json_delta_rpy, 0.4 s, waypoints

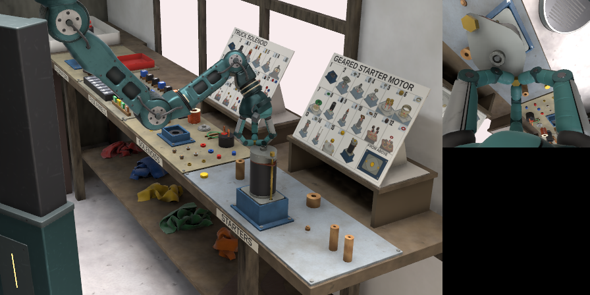R 451 -329 204, 0 1 -100, 2 100 1, 10, tips 0 -13 137, 11 6 137, -12 7 137. Base. Camera -1070 -1146 951, 78 48 -40, 52 -85 0

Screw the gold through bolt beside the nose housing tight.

{"arm": {"position": {"x": 0.2, "y": -0.8, "z": 7.1}, "rotation": {"roll": -0.2, "pitch": -0.1, "yaw": -18.9}, "grip": 0.00, "thumb": {"thumb_x": 0.0, "thumb_y": 1.3, "thumb_z": -0.6}, "index": {"index_x": -1.6, "index_y": -0.6, "index_z": -1.4}, "middle": {"middle_x": 3.8, "middle_y": -1.9, "middle_z": -1.6}}}
